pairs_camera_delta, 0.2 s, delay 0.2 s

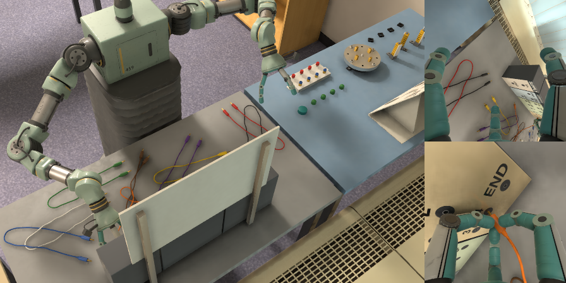R -299 352 1493, 42 89 18, -42 2 91, 9, tips 0 -10 131, 12 7 132, -13 6 132. L 263 -181 1689, 32 94 15, 35 2 -94, 142, tips 0 82 147, 71 -41 147, -71 -41 147. Base. Camera 2317, 3 -61 -79

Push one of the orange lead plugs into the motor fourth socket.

R: position x=+3 y=+5 z=-7 rotation rx=-9.3 ry=+4.5 rz=-4.6 grip=-9 thumb thumb_x=+0 thumb_y=+1 thumb_z=+0 index index_x=-16 index_y=-3 index_z=-11 middle middle_x=+17 middle_y=-2 middle_z=-11 | L: position x=+0 y=+0 z=+0 | base forward=+0 left=+0 turn_left=+0.0
